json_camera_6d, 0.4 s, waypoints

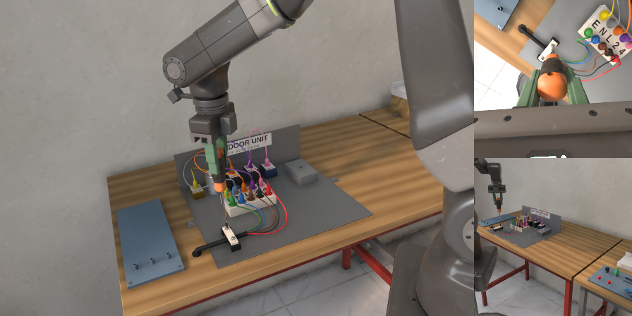R -39 12 761, 8 88 46, 41 -45 79, 31. Base. Camera 1333, -10 -88 -46
{"arm": {"position": [-0.039, 0.012, 0.761], "rotation": [-0.908, -0.126, 0.400, 0.411, -0.454, 0.790], "gripper": 0.031}, "base": [0.000, 0.000, 0.000]}

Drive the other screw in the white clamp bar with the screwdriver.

{"arm": {"position": [-0.038, 0.001, 0.748], "rotation": [-0.997, 0.060, 0.056, 0.021, -0.468, 0.883], "gripper": 0.022}, "base": [0.000, 0.000, 0.000]}
